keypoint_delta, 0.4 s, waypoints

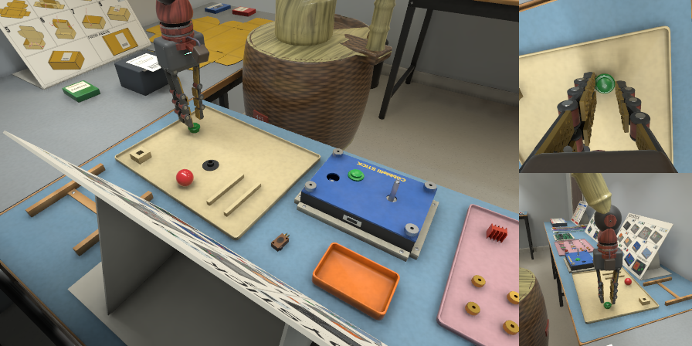R -165 405 669, 0 100 0, 73 0 68, 25. Camera 457, -1 66 75, 100 1 0

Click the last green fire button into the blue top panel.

R499512499
